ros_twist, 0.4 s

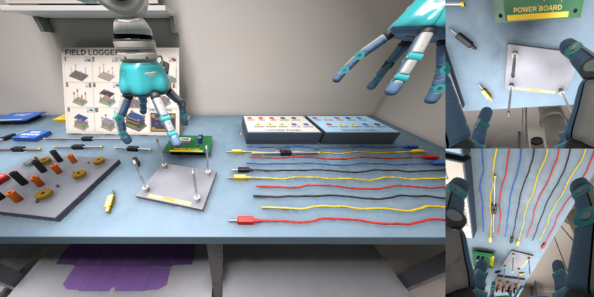R 467 -302 206, -4 18 -98, -83 54 13, 126, tips 0 -73 123, 72 0 123, 0 72 123, -72 0 123. L 453 140 122, 0 0 -100, 64 -76 0, 109, tips 0 61 123, 96 0 109, 0 -61 124, -92 0 112. Base. Head 0 34. Camera 165 0 268, 82 0 -57, 0 -100 0

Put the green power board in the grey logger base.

right_twist: {linear: {x: 0.000, y: 0.000, z: 0.000}, angular: {x: 0.00, y: 0.00, z: 0.00}}
right_gripper: {position: 0.126}
right_thumb: {thumb_x: 0.000, thumb_y: 0.000, thumb_z: 0.000}
right_index: {index_x: 0.000, index_y: 0.000, index_z: 0.000}
right_middle: {middle_x: 0.000, middle_y: 0.000, middle_z: 0.000}
right_ring: {ring_x: 0.000, ring_y: 0.000, ring_z: 0.000}
left_twist: {linear: {x: 0.109, y: -0.037, z: 0.001}, angular: {x: 0.02, y: -0.01, z: 0.86}}
left_gripper: {position: 0.109}
left_thumb: {thumb_x: 0.000, thumb_y: 0.000, thumb_z: 0.000}
left_index: {index_x: 0.000, index_y: 0.000, index_z: 0.000}
left_middle: {middle_x: 0.000, middle_y: 0.000, middle_z: 0.000}
left_ring: {ring_x: 0.003, ring_y: 0.000, ring_z: 0.002}
cmd_vel: {linear: {x: 0.000, y: 0.000}, angular: {z: 0.000}}
head: {pan: 0.00, tilt: 0.00}
